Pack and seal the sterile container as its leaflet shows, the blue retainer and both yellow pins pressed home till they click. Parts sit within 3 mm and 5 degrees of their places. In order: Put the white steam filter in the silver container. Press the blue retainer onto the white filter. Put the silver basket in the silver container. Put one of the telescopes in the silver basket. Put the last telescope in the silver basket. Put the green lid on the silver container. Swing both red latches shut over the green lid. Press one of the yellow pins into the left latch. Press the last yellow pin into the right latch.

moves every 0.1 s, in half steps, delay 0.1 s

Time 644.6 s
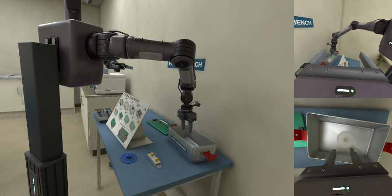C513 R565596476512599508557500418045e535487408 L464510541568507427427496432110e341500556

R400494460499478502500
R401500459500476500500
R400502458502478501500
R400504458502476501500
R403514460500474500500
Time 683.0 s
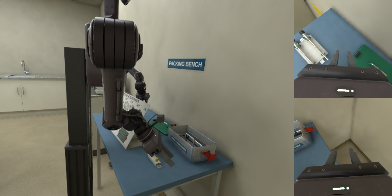C513 R532589387573568493490500400041e485492336 L499590595519583552594500466025e430487592

L420496535492462502500
L417496530492464502500
L418494528492464502500e450496482
L418496526492462502500e447502479
Re500500500 L417500524492462500500e448498476
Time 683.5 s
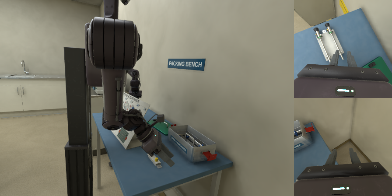C513 R532589387573568493490500400041e485492336 L477589604500587549600500501025e416485587

L417508524489464499500
L417518530492464500500
L425536536493464498500
L433556536493466498500
L452566531493474498500
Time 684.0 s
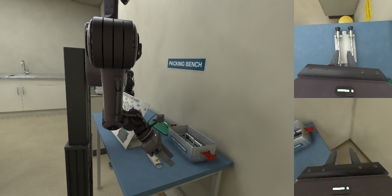C513 R531589387573568493490500400041e485492336 L456598612486591539594500535025e409484583

L471566524496482499500
L485554514e553500527
L495538505500498500500e549496522
L498518501e530496511
Le505500503
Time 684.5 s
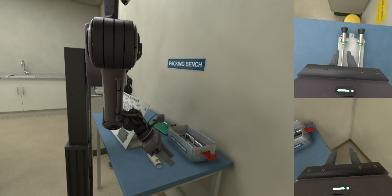C513 R532589387573568493490500400041e485492336 L452611616483592535591500542025e420484589

L497498497
hold
hold
hold
hold
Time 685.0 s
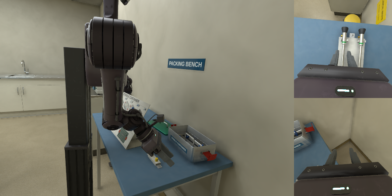C513 R532589387573568493490500400041e485492336 L452611616483592536591500542025e420484589

hold
L499498498
L501498496
hold
L499500498
hold
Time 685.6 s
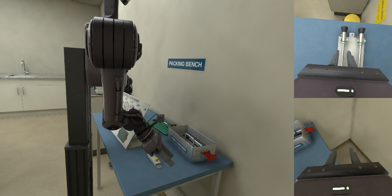C513 R532589387573568493490500400041e485492336 L453611616483592536591500542025e420484589

hold
L496512501
L495528503499498498500e539502515
L495540505
L495544505
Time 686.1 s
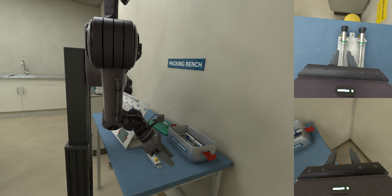C513 R531589387573568493490500400041e485492336 L452615617483592535590500543025e427485591

L497534505
L496522501
L496510499
L498502499
hold
